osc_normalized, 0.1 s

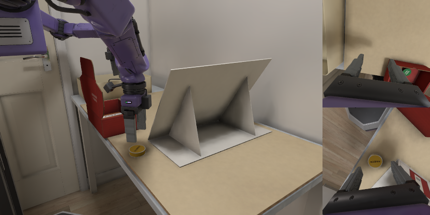R 321 -294 841, 0 0 -100, 70 72 0, 80. L 450 181 942, 9 1 -100, 2 -100 0, 70. Base. Camera 84 -839 1112, 49 81 -31, 85 -52 -2

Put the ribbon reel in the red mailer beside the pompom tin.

[0.000, -0.006, -0.057, 0.000, 0.000, 0.000, -0.70, 0.000, 0.000, 0.000, 0.000, 0.000, 0.000, -0.48, 0.000, 0.000, 0.000]
